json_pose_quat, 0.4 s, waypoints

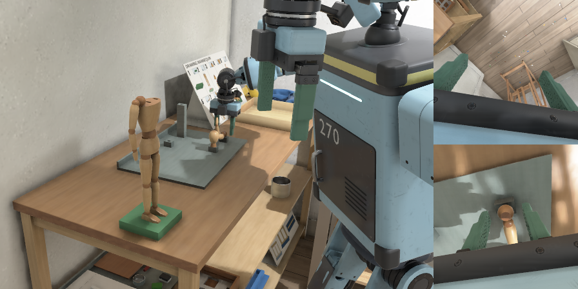R 165 -688 54, 0 0 -100, -81 58 0, 49. L 377 278 453, 0 0 -100, 0 100 0, 110. Base. Camera 607 781 634, -25 -89 -38, -97 26 4
{"right": {"position": [0.165, -0.688, 0.054], "rotation": [0.001, 0.456, -0.890, -0.002], "gripper": 0.049}, "left": {"position": [0.377, 0.278, 0.453], "rotation": [0.000, 0.000, 1.000, 0.000], "gripper": 0.110}, "base": [0.000, 0.000, 0.000]}

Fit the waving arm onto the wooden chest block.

{"right": {"position": [0.165, -0.688, 0.047], "rotation": [0.000, 0.455, -0.891, -0.002], "gripper": 0.000}, "left": {"position": [0.376, 0.278, 0.454]}}
